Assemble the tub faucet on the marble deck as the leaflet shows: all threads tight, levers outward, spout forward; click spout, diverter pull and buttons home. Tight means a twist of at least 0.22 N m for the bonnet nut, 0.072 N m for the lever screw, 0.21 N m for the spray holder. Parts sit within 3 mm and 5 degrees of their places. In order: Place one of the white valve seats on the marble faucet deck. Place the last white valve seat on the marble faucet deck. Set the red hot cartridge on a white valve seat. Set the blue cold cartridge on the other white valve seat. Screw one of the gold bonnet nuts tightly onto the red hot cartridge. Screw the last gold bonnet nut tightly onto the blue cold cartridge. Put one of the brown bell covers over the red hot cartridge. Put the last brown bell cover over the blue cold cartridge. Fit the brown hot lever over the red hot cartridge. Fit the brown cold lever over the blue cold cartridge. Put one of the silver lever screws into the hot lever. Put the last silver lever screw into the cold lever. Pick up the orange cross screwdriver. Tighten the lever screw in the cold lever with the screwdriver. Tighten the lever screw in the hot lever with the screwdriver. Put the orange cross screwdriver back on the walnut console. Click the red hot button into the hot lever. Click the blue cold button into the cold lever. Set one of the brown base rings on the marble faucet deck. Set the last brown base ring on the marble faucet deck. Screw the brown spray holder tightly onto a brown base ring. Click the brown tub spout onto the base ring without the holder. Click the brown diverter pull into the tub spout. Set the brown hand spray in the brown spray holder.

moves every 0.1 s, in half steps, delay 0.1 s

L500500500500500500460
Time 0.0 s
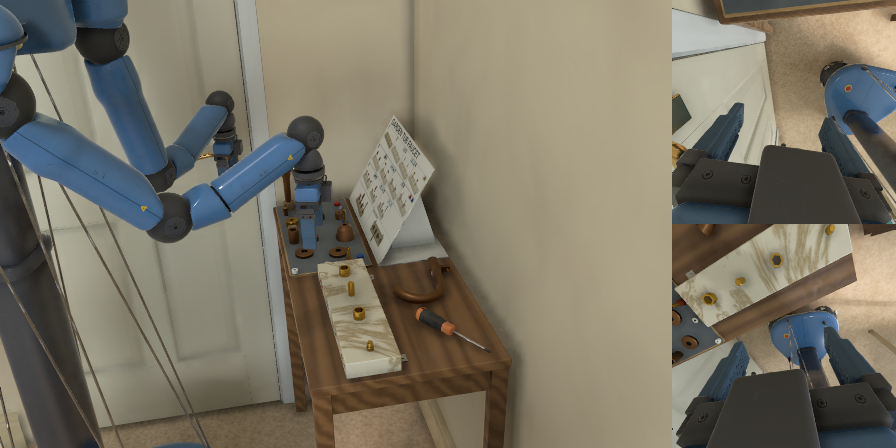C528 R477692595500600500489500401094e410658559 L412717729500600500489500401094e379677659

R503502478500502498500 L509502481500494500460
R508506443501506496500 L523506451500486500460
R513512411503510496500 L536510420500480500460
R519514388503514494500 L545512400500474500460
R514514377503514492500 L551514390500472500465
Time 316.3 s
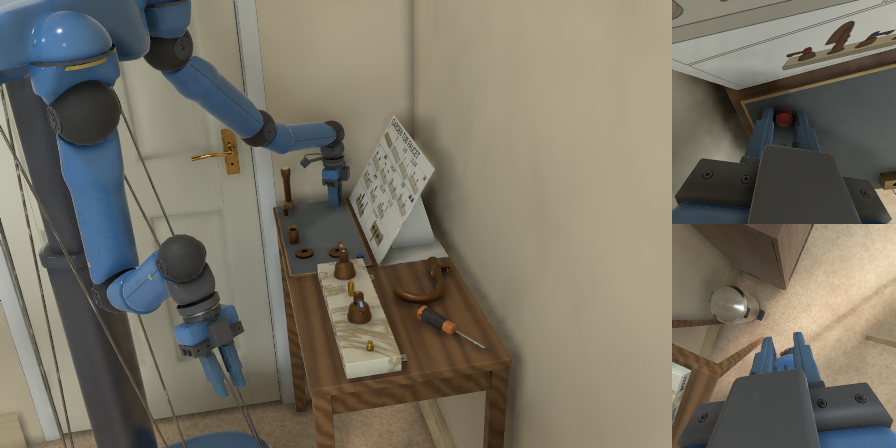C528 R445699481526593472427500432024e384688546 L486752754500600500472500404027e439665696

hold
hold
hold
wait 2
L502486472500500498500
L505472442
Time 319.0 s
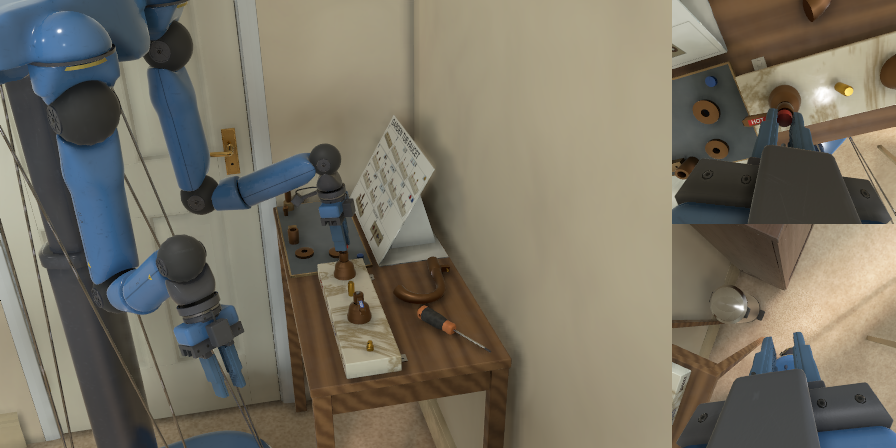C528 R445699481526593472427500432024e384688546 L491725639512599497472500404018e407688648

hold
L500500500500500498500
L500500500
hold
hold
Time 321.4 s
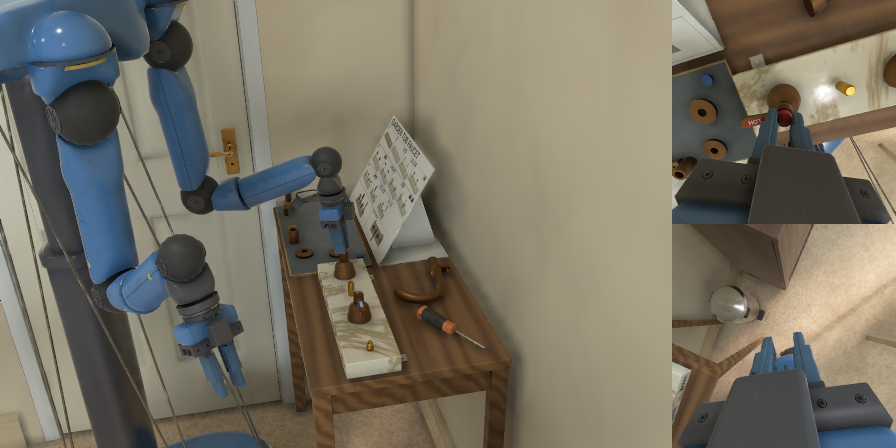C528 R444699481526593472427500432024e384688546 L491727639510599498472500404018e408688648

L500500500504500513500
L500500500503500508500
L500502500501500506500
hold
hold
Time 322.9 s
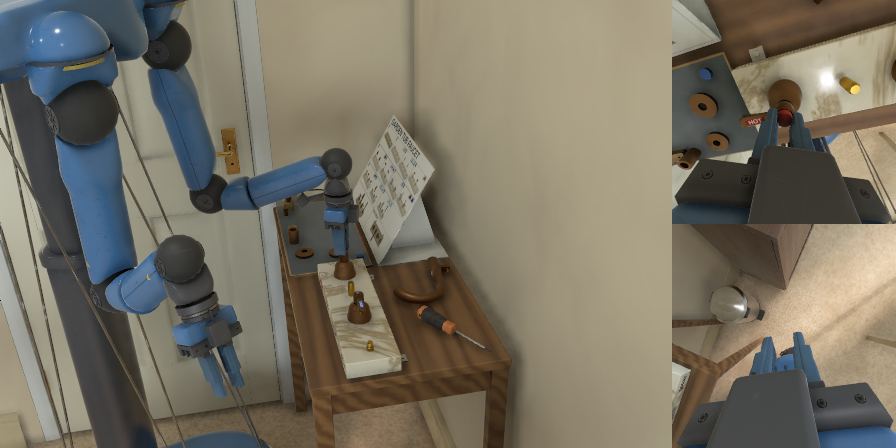C528 R444699481526593472427500432024e383688546 L491728639500600500472500404018e413687647

hold
hold
hold
L500498500500500500510
hold
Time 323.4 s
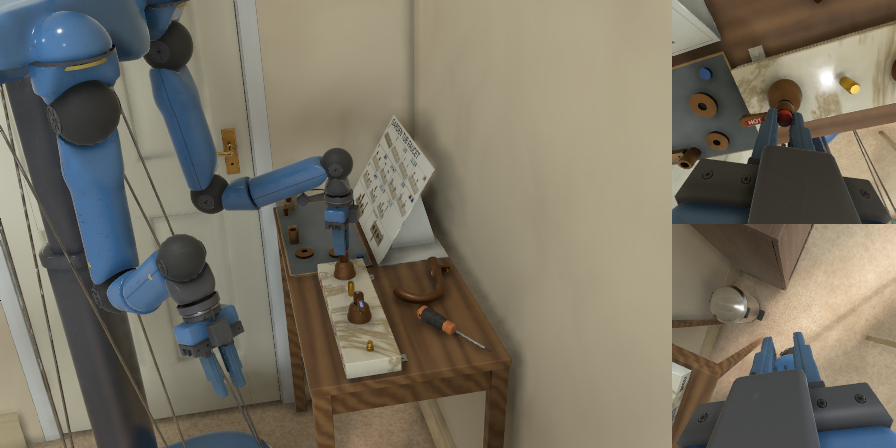C528 R445699481526593472427500432024e384688546 L491728639500600500472500404018e413687647

hold
hold
hold
hold
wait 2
L503476508500498500500
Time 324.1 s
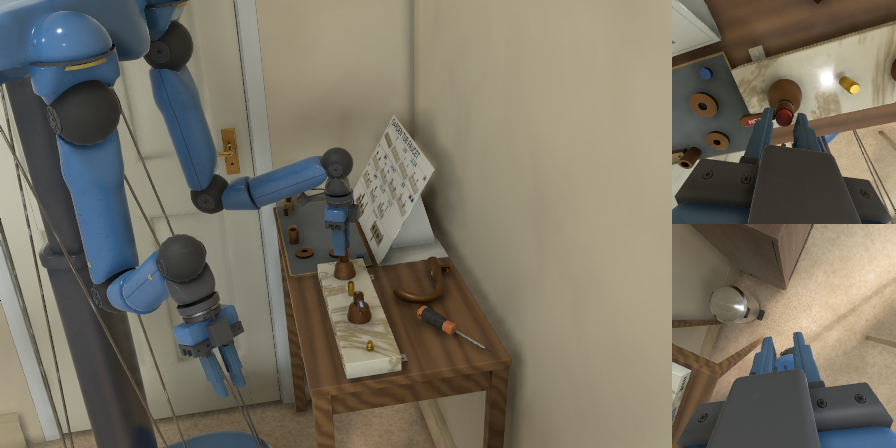C528 R445699481526593472427500432024e384688546 L491727639500600500472500404028e414687647

L507454521500494500500
L518464553500480500500
L530486583500468500500
L534500600500462500500
L535510602500460498500
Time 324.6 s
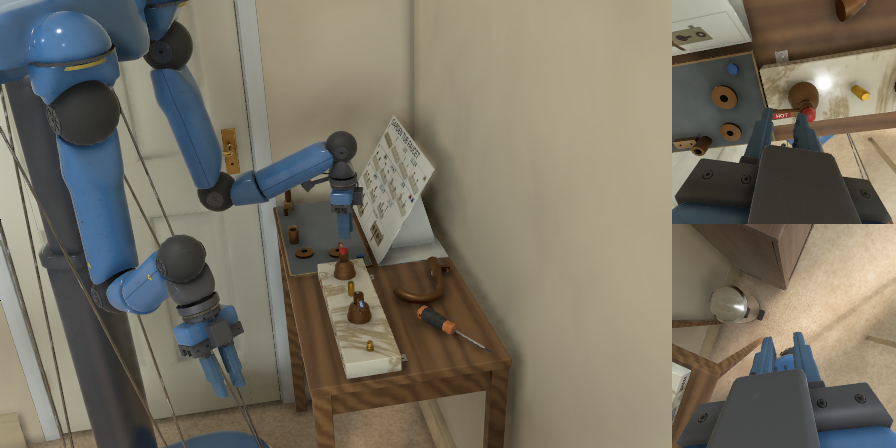C528 R444699481526593472427500432024e384688546 L495721651500600500486500401028e419686649

L531536590502466498500
L524564570502474500500
L514586541
L506596517
L501582504
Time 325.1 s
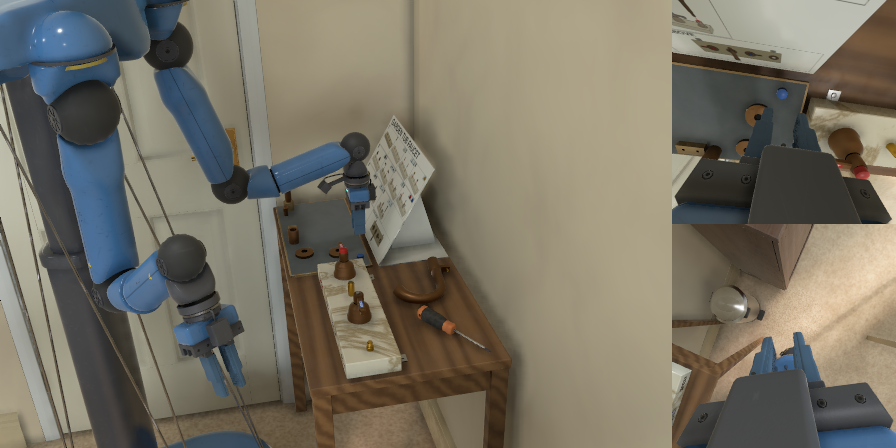C528 R445699481526593472427500432024e384688546 L502734672500600500513500401028e425685654

L500560500500500498500
L498530498
L498510500
hold
hold
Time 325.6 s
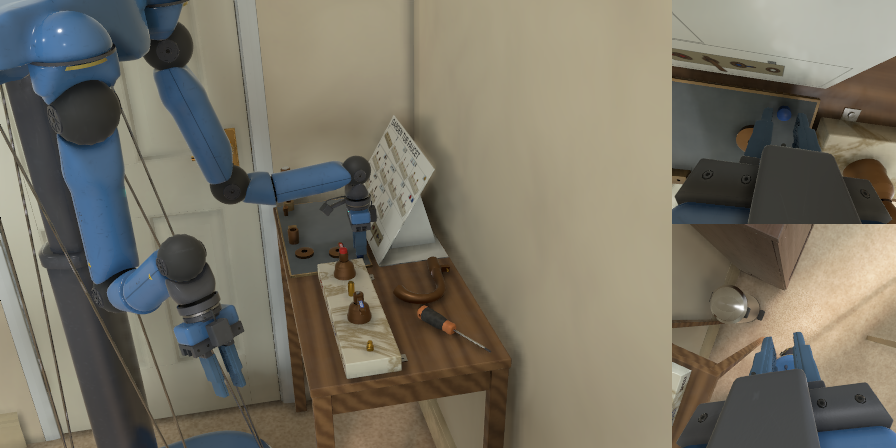C528 R445699481526593472427500432024e384688546 L502747673500600500513500401028e424685654

L500516498
L500530498
L500524498
L500510500
L500502500
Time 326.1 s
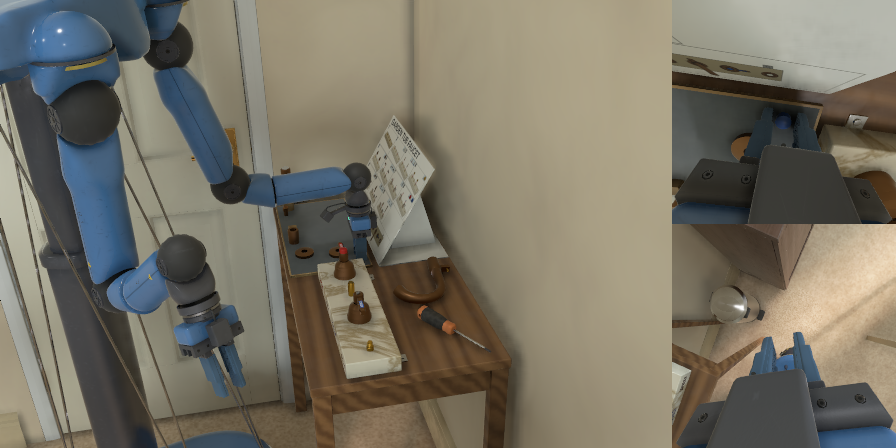C528 R445699481526593472427500432024e384688546 L502752672500600500513500401028e425685654

hold
L500500500500500500472
hold
hold
hold
hold
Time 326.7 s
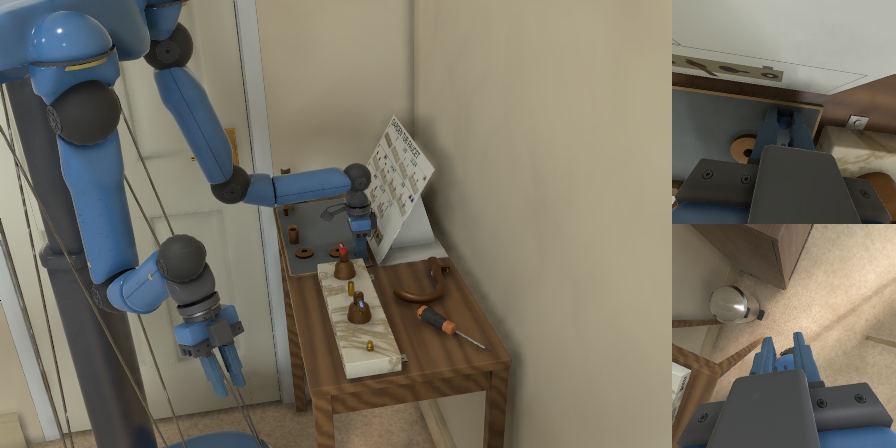C528 R445699481526593472427500432024e384688546 L502752672500600500513500401018e425685654

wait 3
L499472490
L500446476
L499450441500500498500
L497462409501500496500
L498466393501500494500
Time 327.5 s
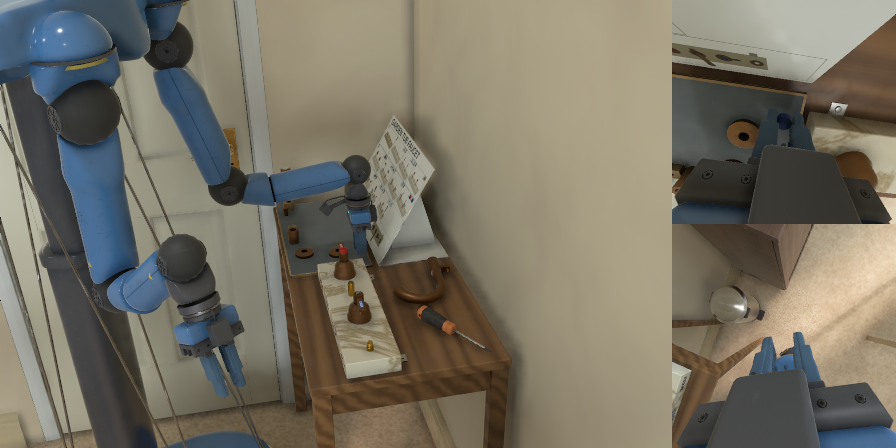C528 R445699481526593472427500432024e384688546 L502744666501600500513500401018e423685652

L498468389501500494500
L498468389499500494500
L498468389499500496500
L498470389499500496500
L498468389499500494500
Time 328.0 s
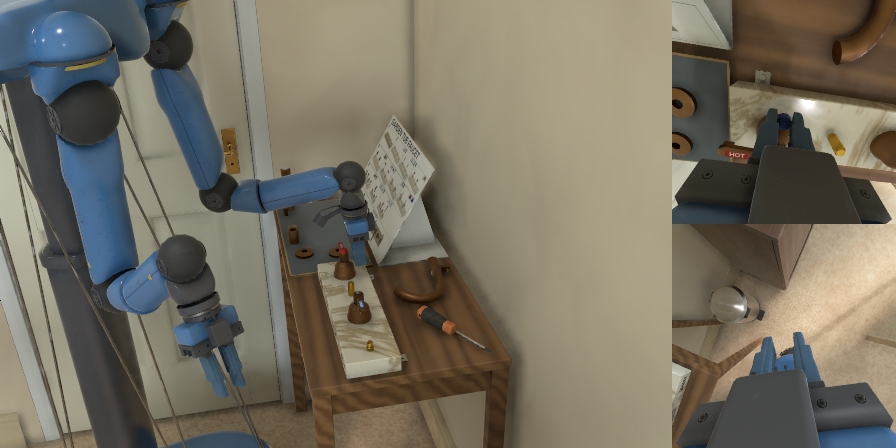C528 R445699481526593472427500432024e384688546 L501735635507600502513501401018e419686646

L498468389499500494500
L500466389501502496500
L500468391501502496500
L499472395499500494500
L500488421
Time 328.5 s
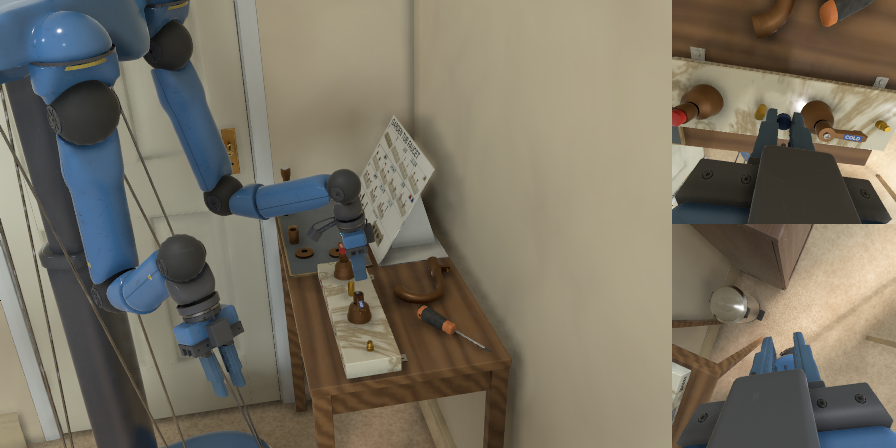C528 R445699481526593472427500432024e384688546 L501726605512599502512501401018e424685638

L499506451
L499508478
hold
L500500500500500498500
hold
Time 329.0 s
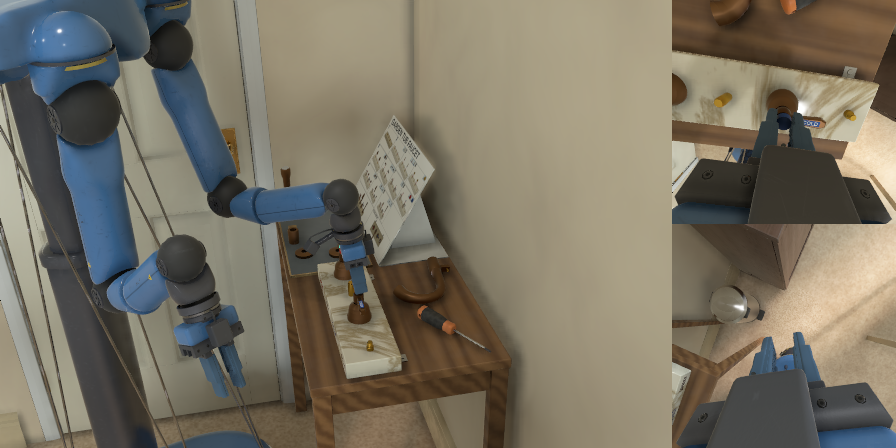C528 R445699481526593472427500432024e384688546 L501725592514599502512500401018e426683633

hold
L492504499
L486508500
L490508501
L496504499
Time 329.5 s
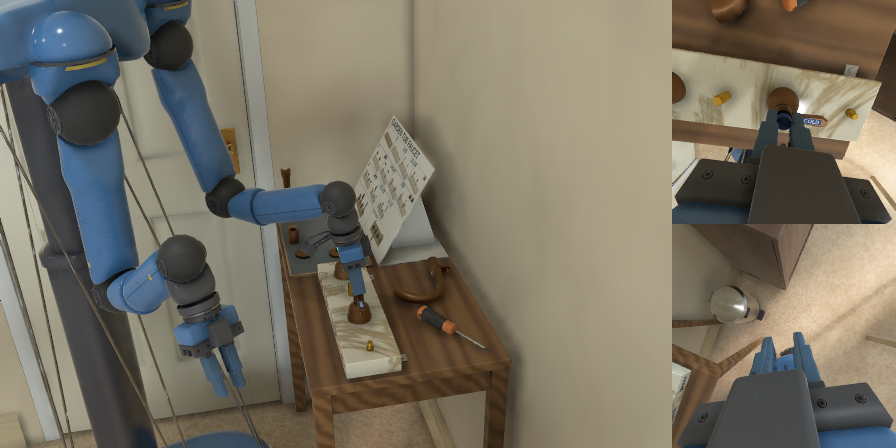C528 R445699481526593472427500432024e384688546 L499726592514599502512501401018e425684633

L500502500
L504502501
hold
L504500501
L502500500499500504500
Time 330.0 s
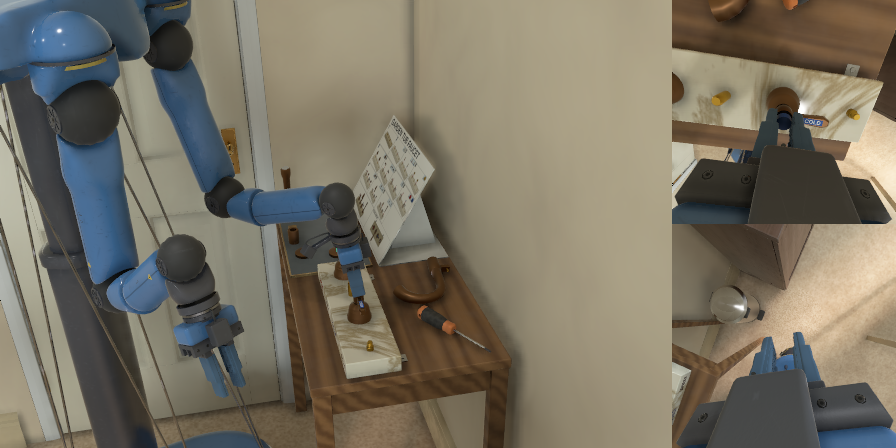C528 R445699481526593472427500432024e384688546 L499727592515599502512500401018e425684633

L502498502499500506500
L502498502499500508500
L500500500499500510500
L500502500498500512500
L500502500498500512500
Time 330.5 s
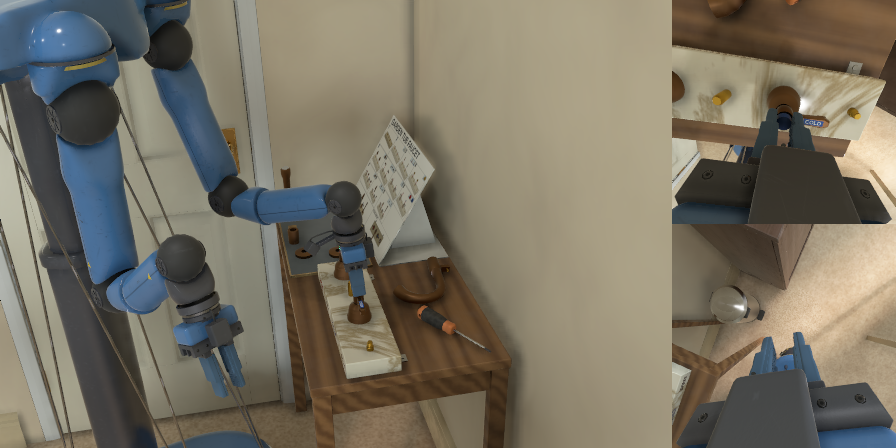C528 R444699481526593472427500432024e384688546 L499727592508600501512500401018e427683632

L498500500499500510500
L498500502499500506500
L498500502499500504500
hold
hold
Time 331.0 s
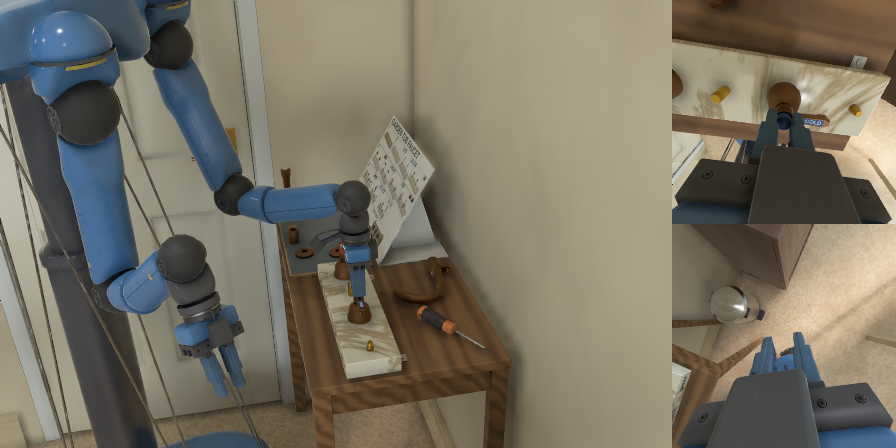C528 R445699481526593472427500432024e384688546 L499727592500600500512500401018e431682632

L500508500
L500514500
L500520502
L498526502
hold
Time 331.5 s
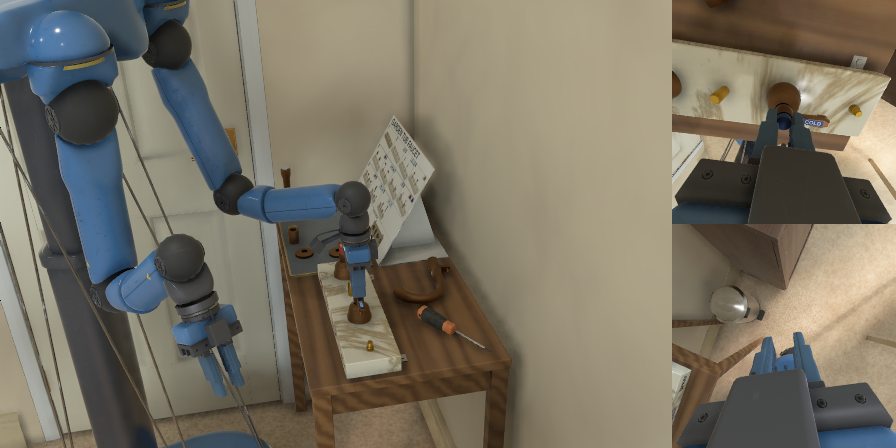C528 R444699481526593472427500432024e384688546 L499728592501600500512500401018e431681631

hold
hold
hold
L498512502
L498500502
L498496502
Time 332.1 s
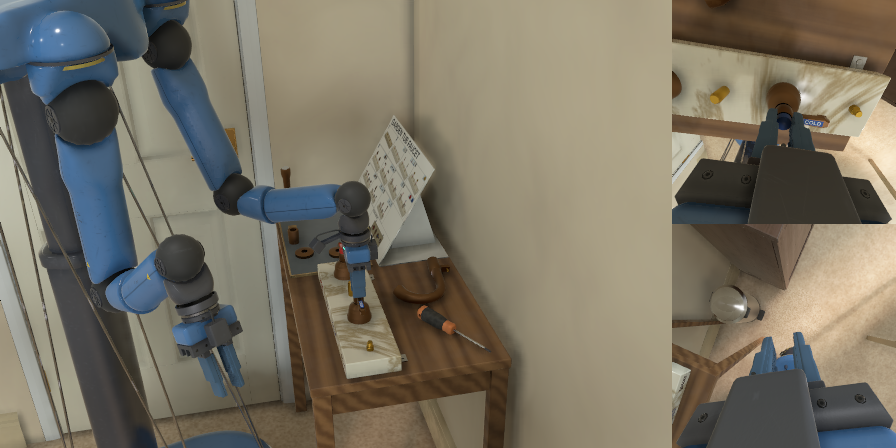C528 R444699481526593472427500432024e384688546 L499728592501600500512500401018e431682632

hold
hold
hold
hold
hold
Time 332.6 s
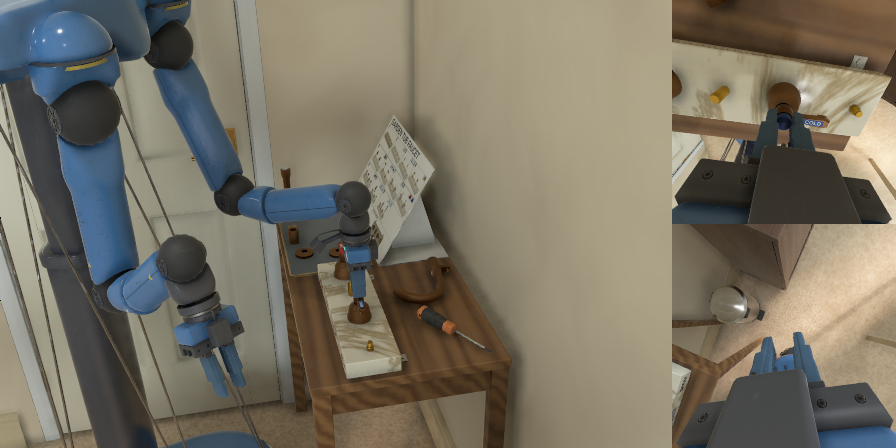C528 R445699481526593472427500432024e384688546 L499728592500600500512500401018e431682632

hold
L498498502500500500510
hold
hold
hold
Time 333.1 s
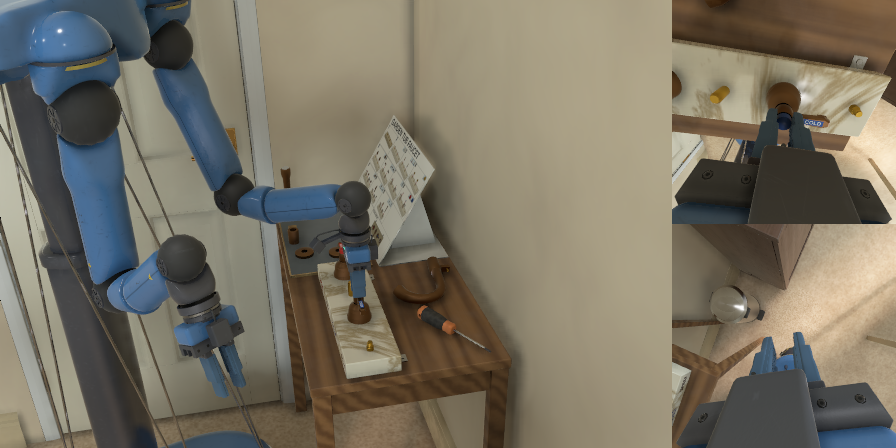C528 R445699481526593472427500432024e384688546 L499728592501600500512500401018e430682632

hold
L500500500
hold
hold
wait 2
L502476510500500500533
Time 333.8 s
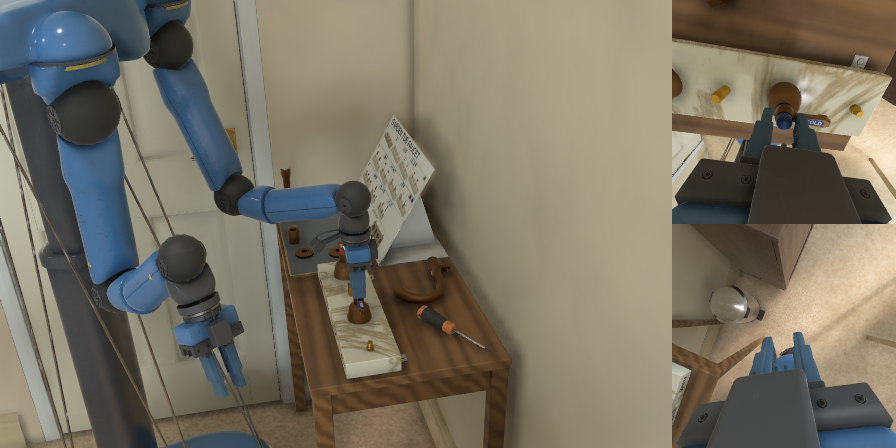C528 R445699481526593472427500432024e384688546 L499728592500600500512500401028e431682632

L506460525
L514480559
L519512592
L518528608
L516530610
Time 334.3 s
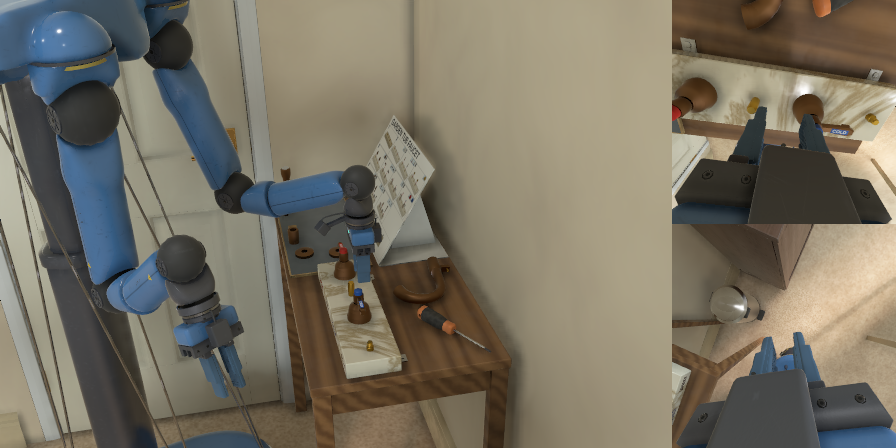C528 R445699481526593472427500432024e384688546 L503725607500600500512500401049e430682636

L508528608
L500528609
L494526608
L486528609
L480528608
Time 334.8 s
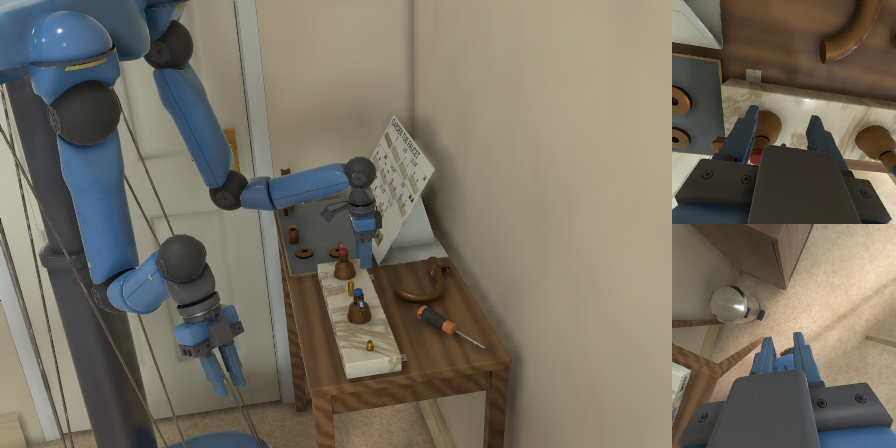C528 R445699481526593472427500432024e384688546 L503733638500600499512499401061e425685645

L474528607
L466526604
L459526601
L453526596
L453526588
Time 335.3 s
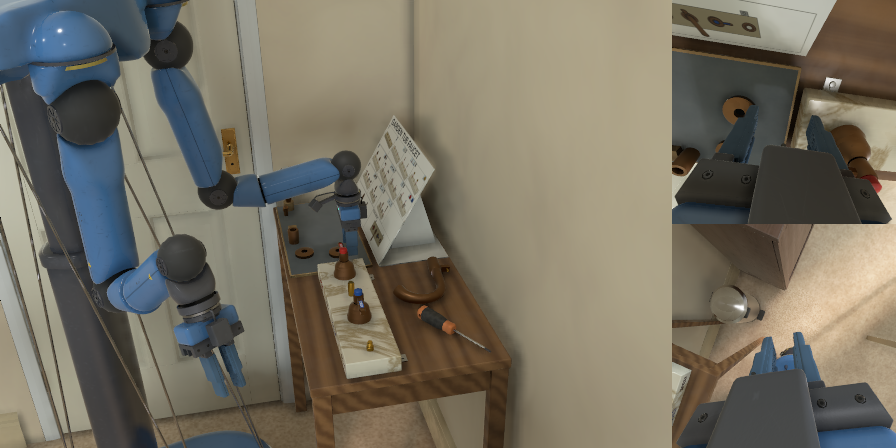C528 R445699481526593472427500432024e384688546 L495741667500600499512499401061e417687651

L462530565
L476530539
L489520517
L497506504502500500500
hold
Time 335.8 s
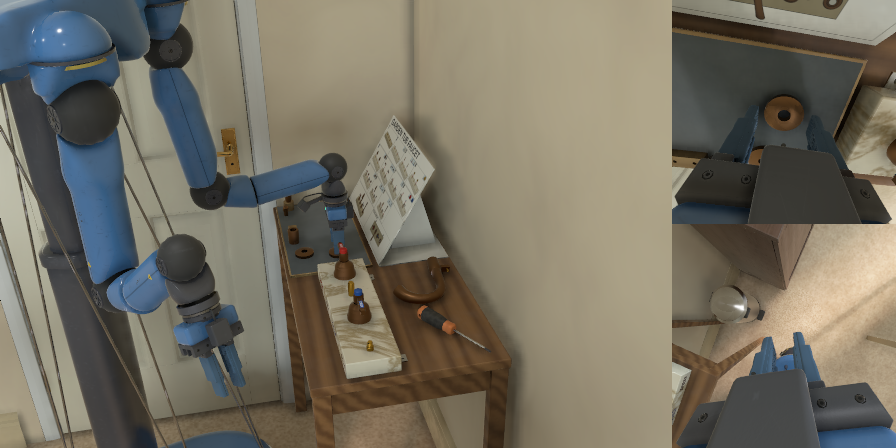C528 R445699481526593472427500432024e384688546 L487747680500600500512500401061e412687653

hold
L500516498
L500530498
L500524500
L502510500
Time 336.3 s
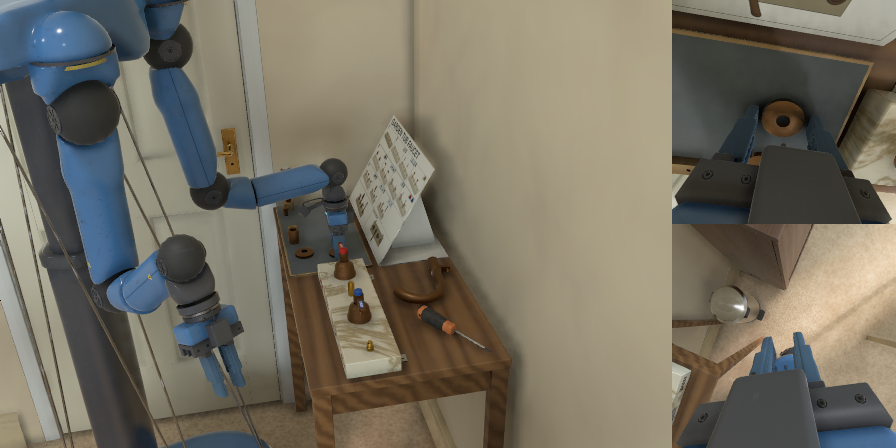C528 R445699481526593472427500432024e384688546 L488751679500600500512500401061e412687652

L500502500
hold
L500500500500500500483
L500500500
hold
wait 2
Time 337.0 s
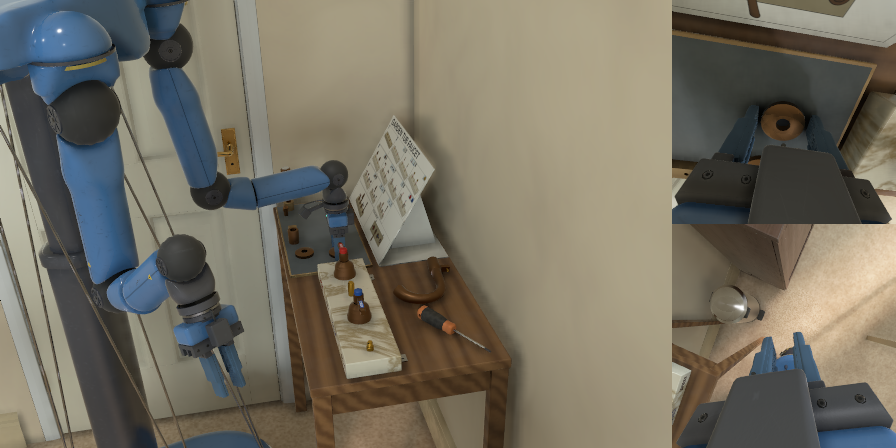C528 R445699481526593472427500432024e384688546 L488752679500600500512500401059e412687653

hold
hold
L500500500500500500493
L500500500500500500504
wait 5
L514478486
L533454468500500498500
L554442449501500496500
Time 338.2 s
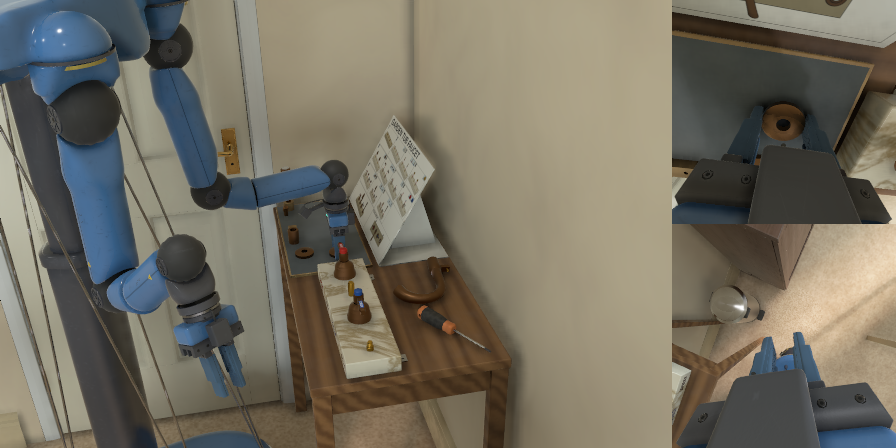C528 R445699481526593472427500432024e384688546 L489750678500600500512500401050e413687653

L566438435501500494500
L566442423501500494500
L561450414499500494500
L549466404499500494500
L536480394501500494500
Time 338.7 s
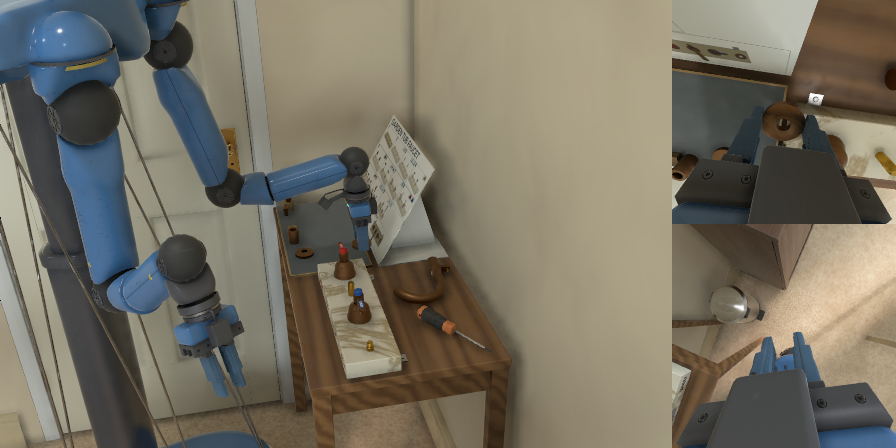C528 R445699481526593472427500432024e384688546 L505735659505600501512501401050e423685651

L519490388501500492500
L503496385499502492500
L482500390499502494500
L464500400499500494500
L459500423
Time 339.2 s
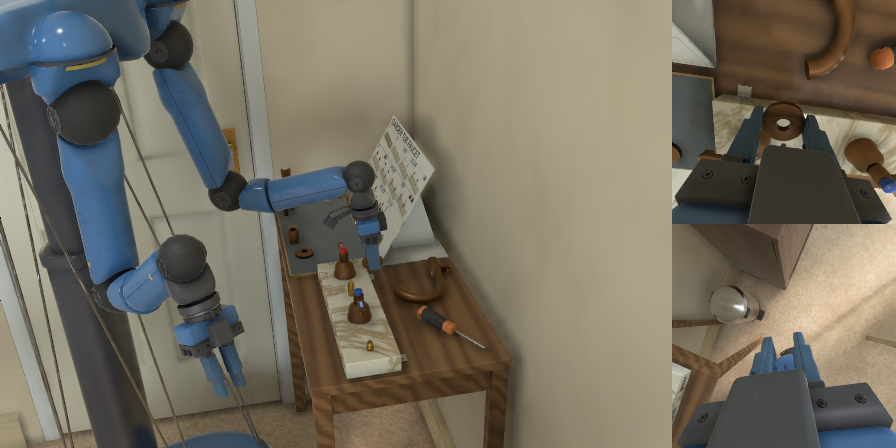C528 R445699481526593472427500432024e384688546 L509732629512599502512501401050e424685644

L465500448498500498500
L479500475
hold
L500500500500500500500
hold
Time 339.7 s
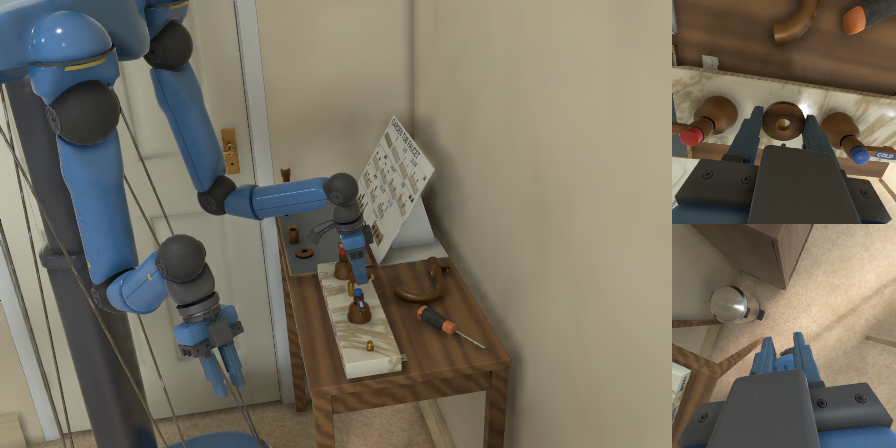C528 R444699481526593472427500432024e384688546 L501732616514599502512500401050e419686642

L498500502
L484502500
L470504498
L468508497
L476512496
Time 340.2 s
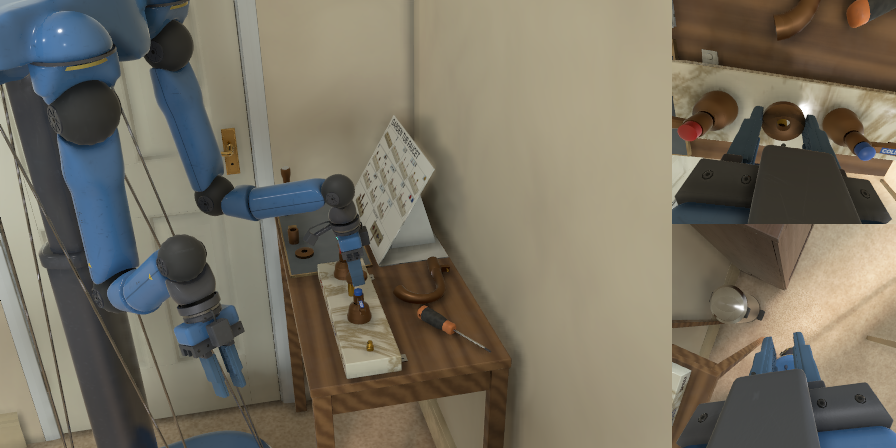C528 R445699481526593472427500432024e384688546 L498733616514599502512500401050e416687643

L488510498
L498506500
hold
L502500500
L504498501
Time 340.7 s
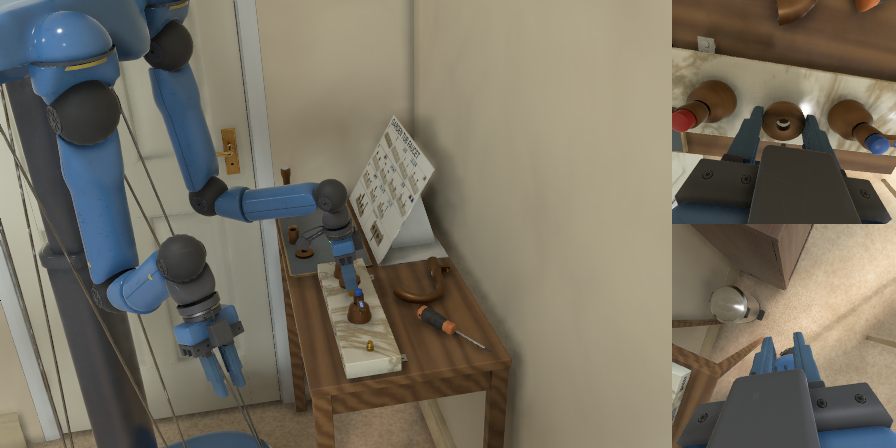C528 R445699481526593472427500432024e384688546 L495735616514599502512500401050e413687644

L504498501
L502498500500500502500
L502500500499500504500
L502500500499500508500
L500500500498500512500
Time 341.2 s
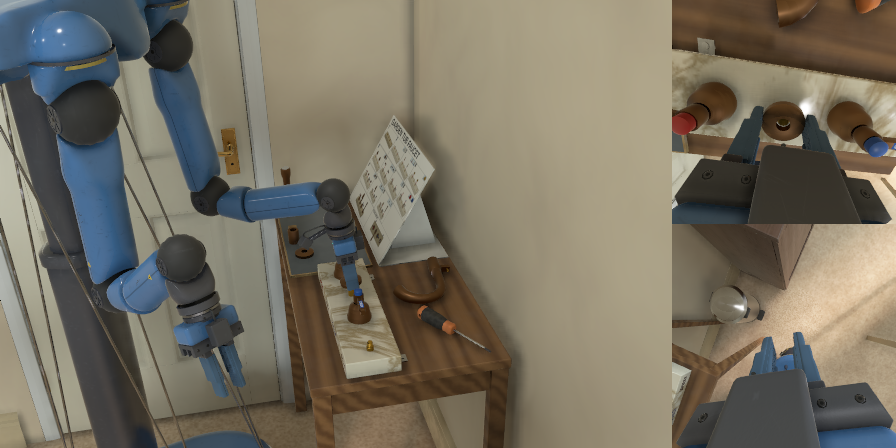C528 R445699481526593472427500432024e384688546 L496735616512599502512500401050e415687643

L500500500498500512500
L500500500498500512500
L498500500499500510500
L498502500499500506500
L498500500
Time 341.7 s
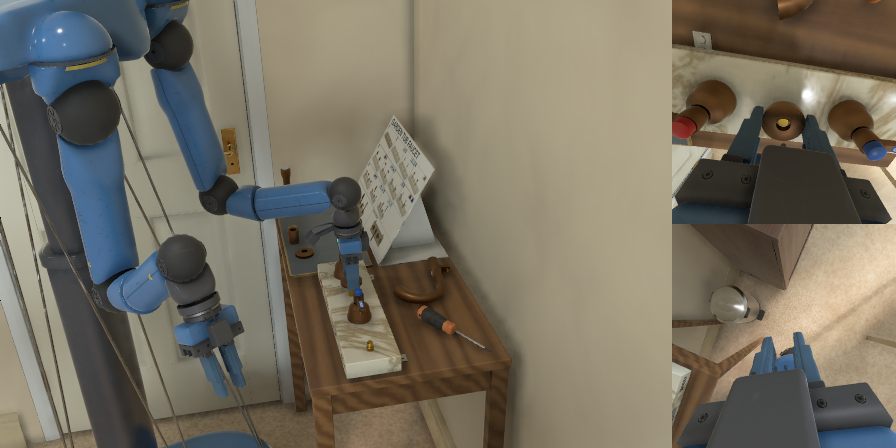C528 R445699481526593472427500432024e384688546 L496736616502600500512500401050e420686642

hold
hold
hold
L500516500
L500534500
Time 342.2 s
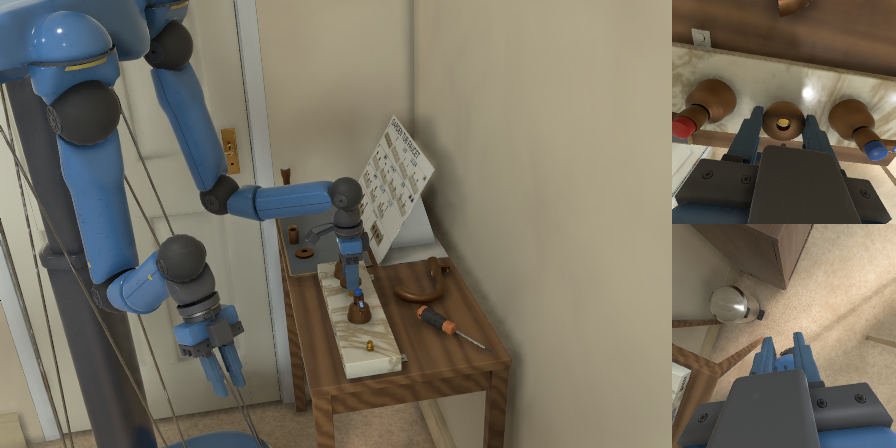C528 R445699481526593472427500432024e384688546 L496736616501600500512500401050e420686642

L500538502
L500532500
L500520500500500500500
hold
hold
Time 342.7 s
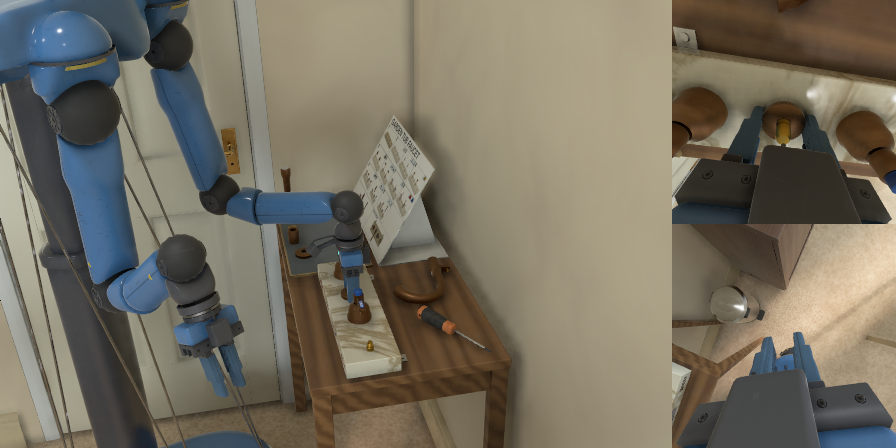C528 R445699481526593472427500432024e384688546 L495744616500600500512500401050e420686642

hold
L500502500500500500511
hold
hold
hold
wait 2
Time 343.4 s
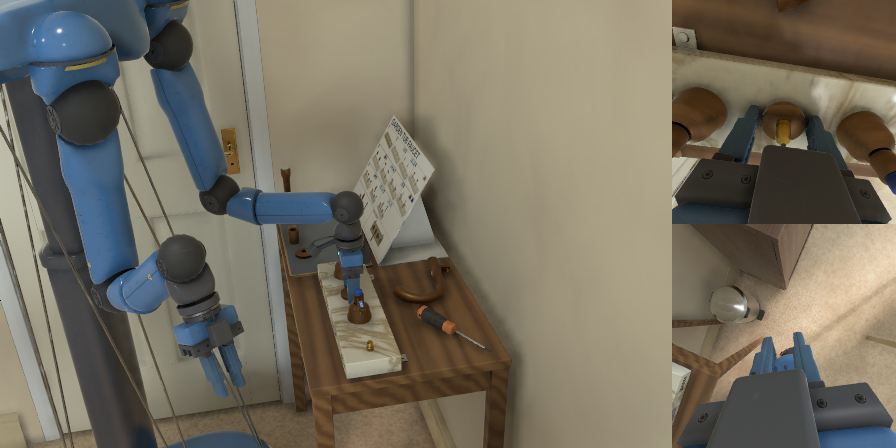C528 R445699481526593472427500432024e384688546 L495744616500600500512500401061e420686642

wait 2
L500486500
L500472500
L500462500
L494458501
L470466512
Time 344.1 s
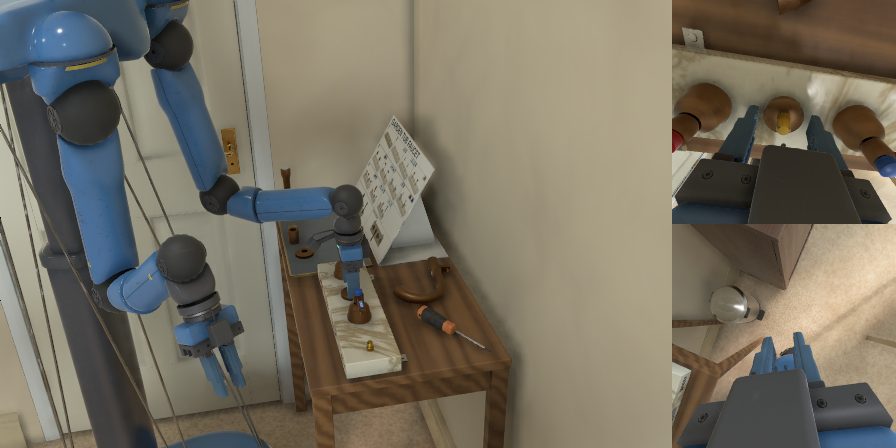C528 R445699481526593472427500432024e384688546 L496739616500600500512500401061e420686642

L440482523
L413494540
L403498556
L418500579
L439502600
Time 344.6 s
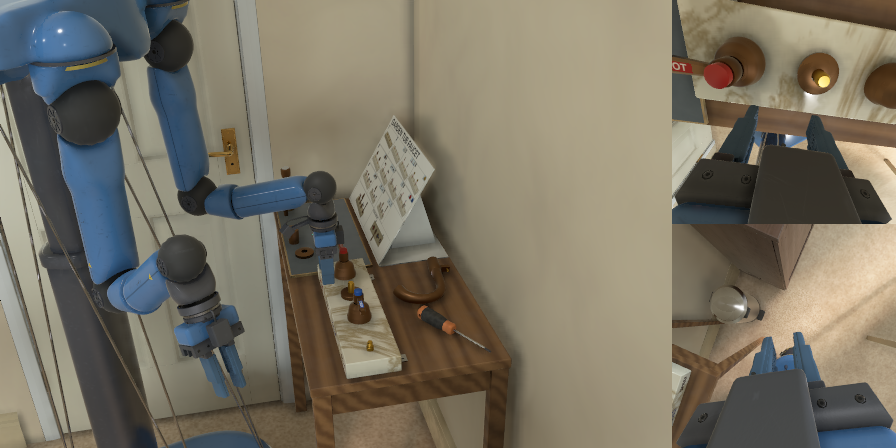C528 R445699481526593472427500432024e384688546 L478734624501600500512500401061e403688648

L461504612
L477510616
L485520617
L485530617
L485540615
